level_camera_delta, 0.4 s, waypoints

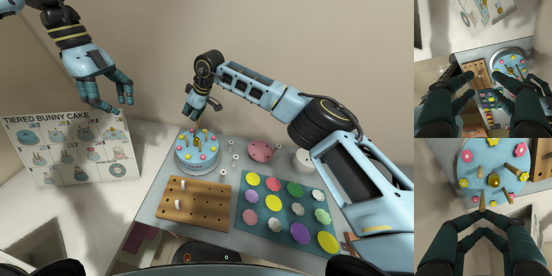R -59 364 439, -30 94 15, -49 -2 -87, 0, tips 18 -5 129, 19 5 129, -19 6 130, -19 -4 130. L -236 217 308, 16 98 -8, 45 0 90, 29, tips 19 23 131, 19 -22 131, -19 -22 131, -19 23 131. Base. Camera 579, 0 75 66, 100 0 0

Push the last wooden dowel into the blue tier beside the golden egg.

R491501505497500492500t500521487i500468476m500466474r500534473 L500500500500500500501t500500500i500500501m500500501r500500500 B500500500
